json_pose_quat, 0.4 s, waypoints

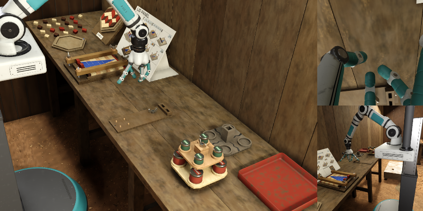R 614 -36 896, 0 0 -100, 49 -87 -1, 27, tips 0 -22 146, 113 -36 129, 12 18 146, -12 17 147, -109 -36 132. Base. Camera -96 -1494 1827, 41 72 -56, 88 -47 5
{"arm": {"position": [0.614, -0.036, 0.896], "rotation": [0.003, -0.967, -0.255, 0.001], "gripper": 0.027, "thumb": [0.000, -0.022, 0.146], "index": [0.113, -0.036, 0.129], "middle": [0.012, 0.018, 0.146], "ring": [-0.012, 0.017, 0.147], "little": [-0.109, -0.036, 0.132]}, "base": [0.000, 0.000, 0.000]}

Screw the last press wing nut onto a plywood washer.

{"arm": {"position": [0.594, -0.129, 0.888], "rotation": [0.001, -0.999, -0.036, -0.002], "index": [0.112, -0.036, 0.129], "ring": [-0.012, 0.017, 0.146], "little": [-0.113, -0.037, 0.129]}}
